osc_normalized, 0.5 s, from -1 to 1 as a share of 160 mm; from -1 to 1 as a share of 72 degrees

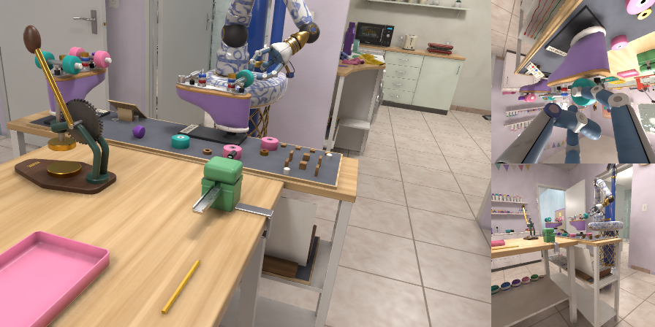R 363 198 1012, 62 -55 -56, 79 41 46, 33, tips 0 28 102, 20 12 146, -20 11 147. Base. Camera 1678 587 1246, -88 -26 -39, -32 94 10

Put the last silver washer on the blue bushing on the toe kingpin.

[-0.028, 0.026, 0.027, 0.000, 0.000, 0.000, 0.55, 0.000, -0.038, 0.066, -0.013, -0.007, 0.000, 0.019, 0.000, -0.007, 0.000, 0.000, 0.000]
